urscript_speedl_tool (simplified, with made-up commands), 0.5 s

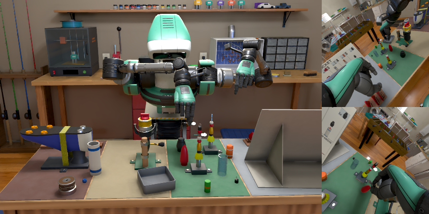R 106 372 1042, 3 100 0, 7 0 -100, 1, tips 15 36 124, 16 59 126, 7 45 64, -10 42 58, -21 42 52. L 332 300 1242, -17 98 5, 30 0 95, 15, tips 16 -26 124, 15 -68 126, 7 -43 74, -10 -40 66, -21 -39 60. Base. Camera 545, 0 29 96, 100 1 0

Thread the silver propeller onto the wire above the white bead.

right: speedl(in_tool([0.128, -0.109, -0.042, 0.00, 0.00, -0.42]), a=5)
right: rq_move(255)
right: set_thumb([0.000, 0.000, 0.000])
right: set_index([0.000, 0.000, 0.000])
right: set_middle([0.000, 0.000, 0.000])
right: set_ring([0.000, 0.000, 0.000])
right: set_little([0.000, 0.000, 0.000])
left: speedl(in_tool([0.000, 0.000, 0.000, 0.00, 0.00, 0.00]), a=5)
left: rq_move(216)
left: set_thumb([0.000, 0.000, 0.000])
left: set_index([0.000, 0.000, 0.000])
left: set_middle([0.000, 0.000, 0.000])
left: set_ring([0.000, 0.000, 0.000])
left: set_little([0.000, 0.000, 0.000])
set_base([0.000, 0.000, 0.000])
